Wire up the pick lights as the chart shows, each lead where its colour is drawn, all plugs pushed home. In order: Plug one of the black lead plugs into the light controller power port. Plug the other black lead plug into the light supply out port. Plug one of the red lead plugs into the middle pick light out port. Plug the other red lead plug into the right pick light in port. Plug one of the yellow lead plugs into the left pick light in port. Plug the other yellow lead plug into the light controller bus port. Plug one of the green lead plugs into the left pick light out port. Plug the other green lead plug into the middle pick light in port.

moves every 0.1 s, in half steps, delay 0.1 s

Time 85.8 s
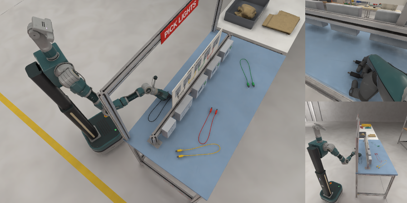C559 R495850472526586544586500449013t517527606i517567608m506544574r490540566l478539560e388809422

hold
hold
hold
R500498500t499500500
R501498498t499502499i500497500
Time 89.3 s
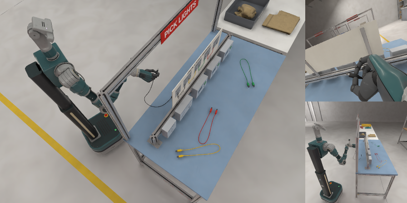C559 R479777476576543548558488419001t518535607i522556608m506545563r490543556l478542551e379815434

R470410513517516476500e518492540
R470408513516516478500e533484526
R472406514516516478500e540478531
R472406514514516479500t504513493i500487492e539476541
R474406514514514479500e550468532
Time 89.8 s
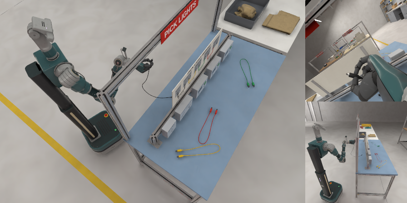C559 R472752479590519540542490410001t518535607i522556608m506545563r490543556l478542551e387811445

R474406514514514479500e552462533
R476406513513514481500i502489493e549458542
R476406515512512483500e551452541
R475406517512512483500e555444536
R478408516512512483500i496486490e546446539
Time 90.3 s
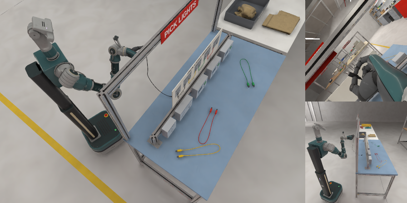C559 R467729482595501531531495405001t520534607i525556609m506545563r490543556l478542551e398802453

R481424512510510484500t503515492i495486490e531456540
R486444510508506490500e519468532
R490456505504502495500t503514492i500487492
R493460502
R496464501
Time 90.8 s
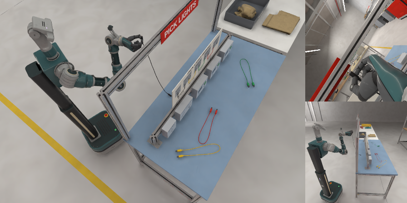C559 R464709484597488523523500403000t520535607i520555608m506545563r490543556l478542550e407789464

R497464501
R496466501
R496466501
R496466499e516472508
R496466499
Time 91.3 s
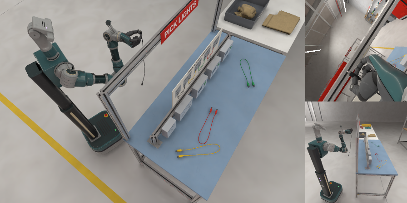C559 R464700484597488523523500403000t520535607i520556609m506545563r490543556l478542551e411782468

R496466501
R496466501
R492466499
R489464496
R482454492
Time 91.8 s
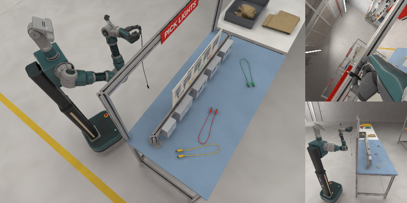C559 R463691484597488523523500403000t520535607i520556609m506545563r490543556l478542551e413774471

R473448486e515458512
R460450480e514458509
R450460474e510466508
R444470472e508474507
R442478472e503480510
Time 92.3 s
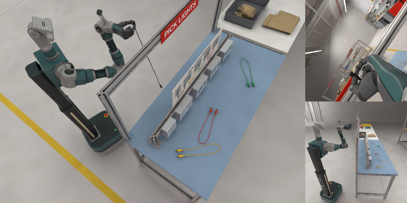C559 R455680479597488523523500403000t520535607i520556609m506545563r490543556l478542551e416764474

R447484475e495486520
R456488481e493490519
R467490486
R476492490
R486498493
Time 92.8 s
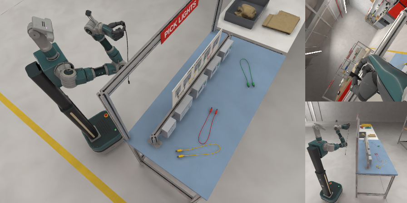C559 R444676473597488523523500403000t520535607i520556609m506545563r490543556l478542551e416760478

R492498497
hold
hold
hold
hold
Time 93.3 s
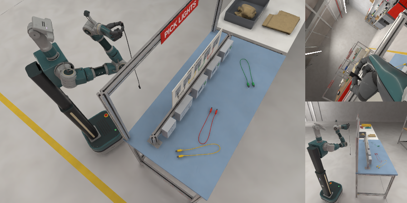C559 R443676472597488523523500403000t520535607i520556609m506545563r490543556l478542551e416760478

hold
hold
hold
hold
hold
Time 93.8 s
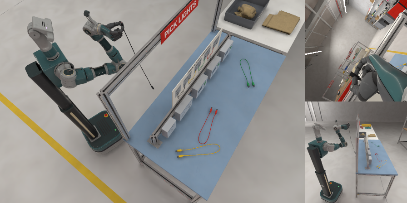C559 R443676472597488523523500403000t520535607i520556609m506545563r490543556l478542551e416760478

hold
hold
hold
hold
hold
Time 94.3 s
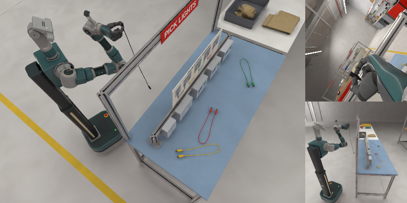C559 R443676472597488523523500403000t520535607i520556609m506545563r490543556l478542551e416760478

hold
hold
hold
hold
hold
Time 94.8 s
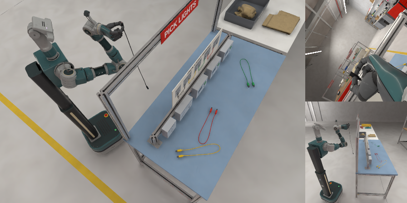C559 R443676472597488523523500403000t520535607i520556609m506545563r490543556l478542551e416760478

hold
hold
hold
hold
hold
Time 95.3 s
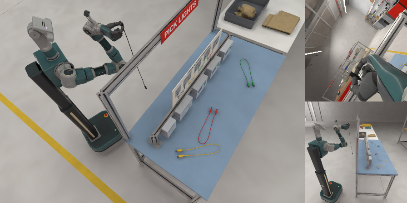C559 R443676472597488523523500403000t520535607i520556609m506545563r490543556l478542551e416760478

hold
hold
hold
hold
hold
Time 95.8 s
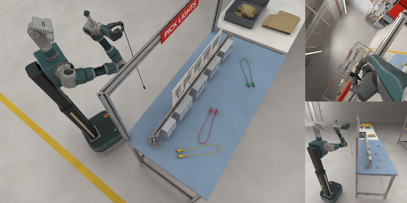C559 R443676472597488523523500403000t520535607i520556609m506545563r490543556l478542551e416760478

hold
hold
hold
hold
hold
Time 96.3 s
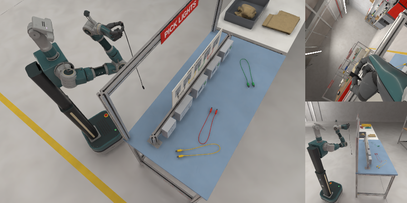C559 R443676472597488523523500403000t520535607i520556609m506545563r490543556l478542551e416760478

hold
hold
hold
hold
hold
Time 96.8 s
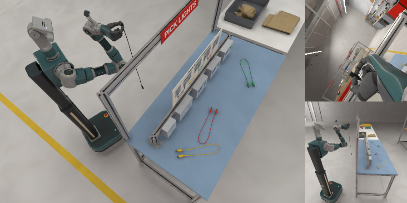C559 R443676472597488523523500403000t520535607i520556609m506545563r490543556l478542550e416760478

hold
hold
Rt501514493i501486491
hold
hold
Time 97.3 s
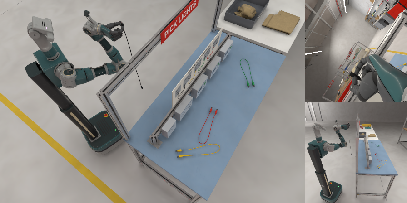C559 R443676472597488523523500403000t520535607i520556609m506545563r490543556l478542550e416760478

hold
hold
hold
hold
hold
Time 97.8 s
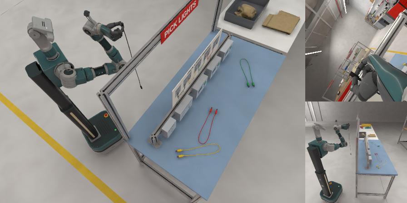C559 R443676472597488523523500403000t519535607i519556609m506545563r490543556l478542550e416760478

hold
hold
hold
hold
hold
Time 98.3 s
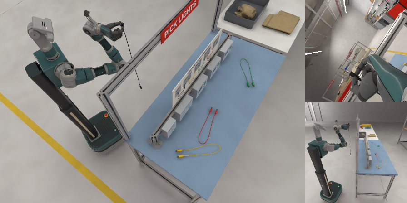C559 R443676472597488523523500403000t519535607i519556609m506545563r490543556l478542551e416760478

hold
hold
hold
hold
hold
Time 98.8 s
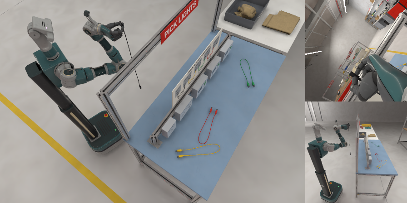C559 R443676472597488523523500403000t519535607i519556609m506545563r490543556l478542551e416760478

hold
hold
B498499501
B496497504
B492495508
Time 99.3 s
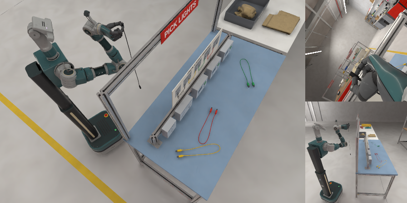C559 R443676472597488523523500403000t519535607i519556609m506545563r490543556l478542551e415760478

B488493512
B484491515
Rt500513493 B481489518
B478487522
B475485525
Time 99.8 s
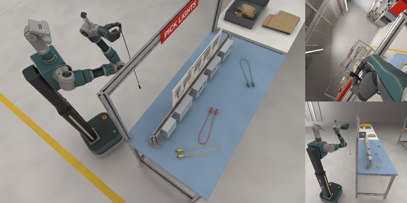C559 R438676471595488528528500404000t519535607i519555609m506545563r490543556l478542551e410760475

Rt500510495i502489493 B472483528
Rt500506497i501493495 B469481531
B466478535
B462476538
B459475541
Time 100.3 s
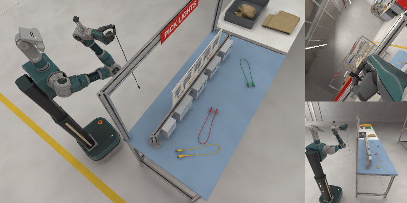C559 R430676468591488539539500408001t519535607i519556608m506545563r490543556l478542551e401760468

B457474543
B455472546
B452469549
B450468551
B448467553
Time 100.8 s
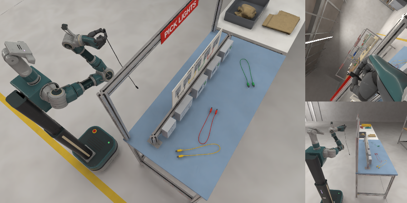C559 R417676462583488554554500416001t519535607i519556608m506545563r490543556l478542551e388760456

B446465555
B444464557
B442463559
B441462560
B440460562
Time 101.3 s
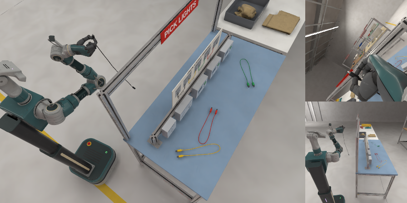C559 R405676452572488569569500428001t519535607i519556608m506545563r490543556l478542551e378760443

B439460563
B437459564
B436459564
B436458565
B436458565
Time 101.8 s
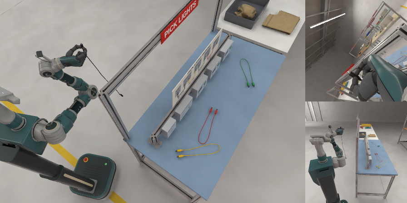C559 R392676437554488584584500446001t519535607i519556608m506545563r490543556l478542551e368760422

R496500499 B436458566
Rt499506497 B436458566
B436458566
B436458565
B436458565
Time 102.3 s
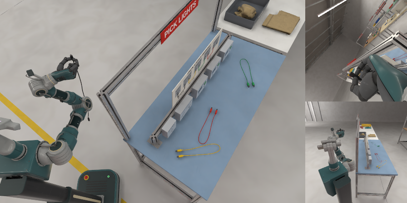C559 R382676417529488595596500470001t518534606i519556608m506545563r490543556l478542551e363760394

B437459564
B438460564
B440461562
B441461561
B442462559
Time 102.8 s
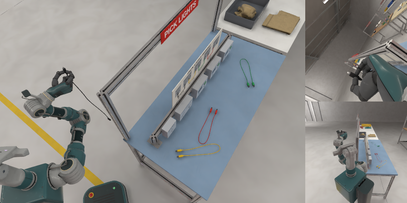C559 R378676397506488599600500494001t518534606i519556608m506545563r490543556l478542551e365761371

B443463558
B445465556
B447466554
B449468552
B451469550
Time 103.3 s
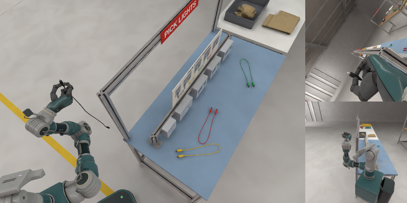C559 R379676380485488598599500515001t518534606i519556608m506545563r490543556l478542551e372760352

B453471547
B456472544
B459474541
B462476539
B464478536
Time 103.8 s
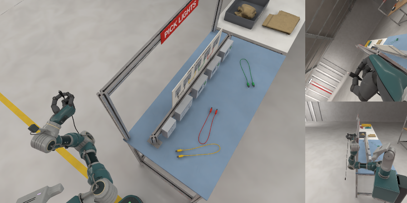C559 R382676366469488594595500531001t518534606i519556608m506545563r490543556l478542551e380760338

B467480533
B470482530
B474484527
B477486523
B480489520
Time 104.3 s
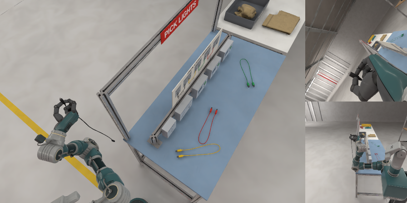C559 R386676358458488590591500542001t518534606i519556608m506545563r490543556l478542551e386760329

B483491516
B487493513
B491494509
B494496506
hold
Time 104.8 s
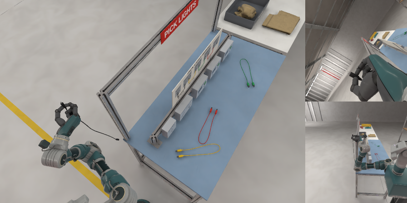C559 R387676354454488588589500546001t518534606i519556608m506545563r490543556l478542551e388760326

B496499501
B491497501
B483494503
B475492504
B468489505
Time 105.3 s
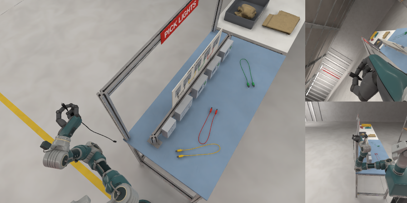C559 R391676352453488588588500547001t518534606i519556608m506545563r490543556l478542551e394760323

B462487507
B457485508
B452483509
B447481509
B443480510
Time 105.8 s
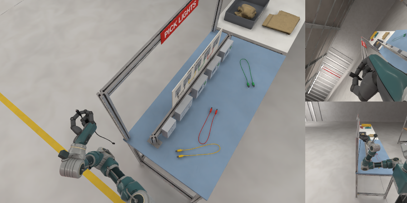C559 R410676342451488586587500550001t518534606i519556608m506545563r490543556l478542551e415760313

B439479510
B436478511
B434477512
B432476512
B431476512
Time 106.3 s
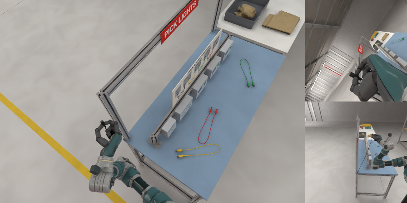C559 R439676329447488584585500553001t518534606i519556608m506545563r490543556l478542550e446760300

B431476512
B432476512
B433476511
B435477511
B438479511
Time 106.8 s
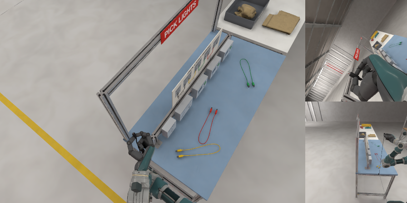C559 R471676316444488582582500557001t518534606i519556608m506545563r490543556l478542551e479760287

B442480510
B446481509
B450482509
B455485508
B461487507
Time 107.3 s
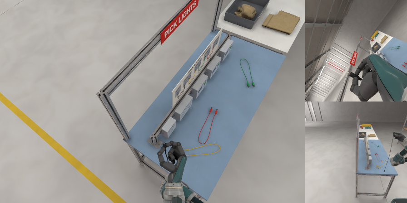C559 R498676307441488580580500560001t518534606i519556608m506545563r490543556l478542551e505761278

B468489506
B474491505
B481493503
B488496502
B495498501
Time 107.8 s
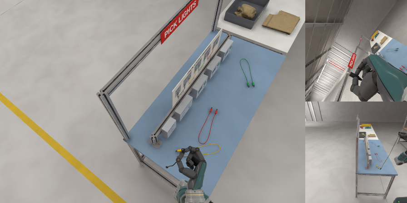C559 R511676302439488579579500561001t518534606i519556608m506545563r490543556l478542551e517761275

B499495499
B500485496
B499473493
B498463491
B497456489
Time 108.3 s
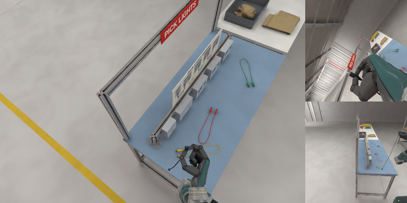C559 R516676308440488579580499560001t518534606i519556608m506545563r490543556l478542550e524760284

B497453488
B497453488
B498456489
B498461490
B498469492
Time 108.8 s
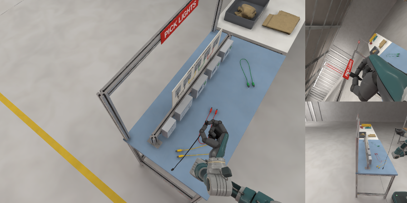C559 R536676333444488582582500557001t518534606i519556608m506545563r490543556l478542550e542760306

Rt499506498i502492495 B499480495
B500492498
hold
hold
hold
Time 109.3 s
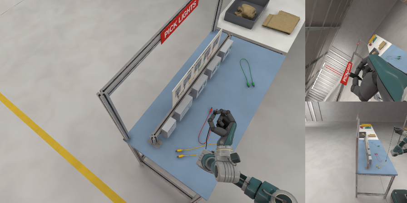C559 R541676338445488582583499556001t517534607i520556608m506545563r490543556l478542550e545760311

hold
hold
hold
hold
hold
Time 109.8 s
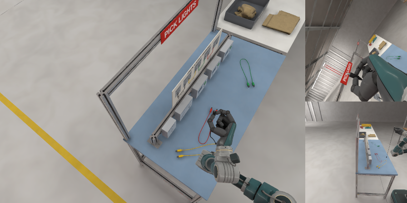C559 R542676339445488583583500556001t517534607i520556608m506545563r490543556l478542550e546760311

hold
hold
hold
hold
hold
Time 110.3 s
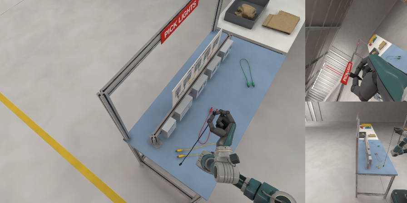C559 R541676339445488582583500556001t517534607i520556608m506545563r490543556l478542550e546760311

hold
hold
Rt501506498
hold
hold
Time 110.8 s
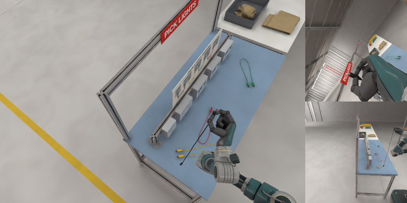C559 R541676339445488583583500556001t517534607i520556608m506545563r490543556l478542550e546760311

hold
hold
hold
hold
hold
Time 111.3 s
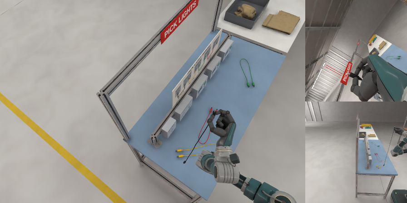C559 R541676339445488583583500556001t517534607i520556608m506545563r490543556l478542550e546760311

hold
hold
hold
hold
hold
